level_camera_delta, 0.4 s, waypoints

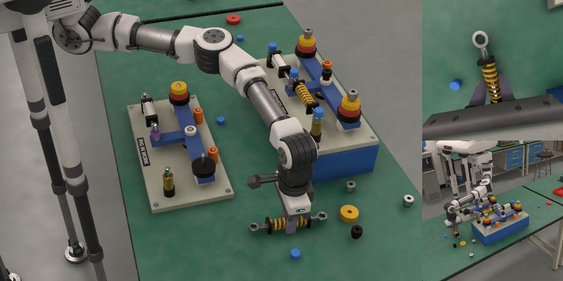R 169 1018 838, 0 100 0, -19 0 98, 26. Base. Camera 1837, 0 67 74, 100 1 0

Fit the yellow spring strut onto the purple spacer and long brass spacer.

R439414534500454500474 B500500500
